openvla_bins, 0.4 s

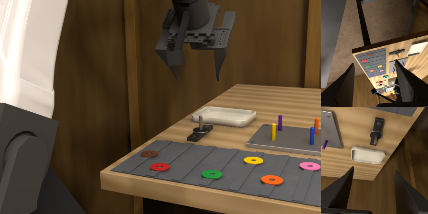R 66 -60 758, 23 62 75, -94 -7 34, 75. L -223 -114 769, 55 83 6, 47 -37 80, 75. Camera 249, -3 -97 -24

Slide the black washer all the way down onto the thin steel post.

126 124 122 127 128 129 254 128 128 128 128 128 128 255
